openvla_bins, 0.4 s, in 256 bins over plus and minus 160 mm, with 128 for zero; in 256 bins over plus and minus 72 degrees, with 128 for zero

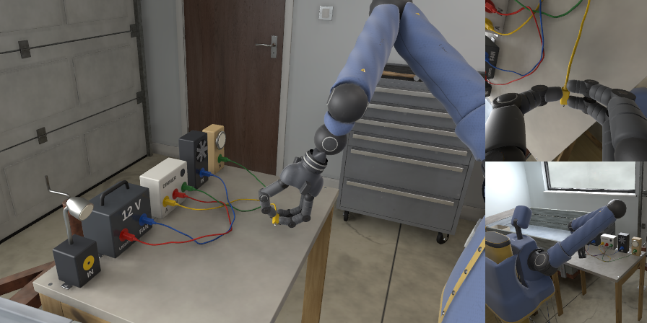R 88 149 1097, -46 77 44, 89 38 27, 5, tips 0 -17 159, 15 10 159, -15 13 160. Base. Camera 667, 2 -91 -42

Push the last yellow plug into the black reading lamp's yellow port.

80 147 74 99 156 159 0 128 128 128 128 128 128 128 128 128 128 128 128
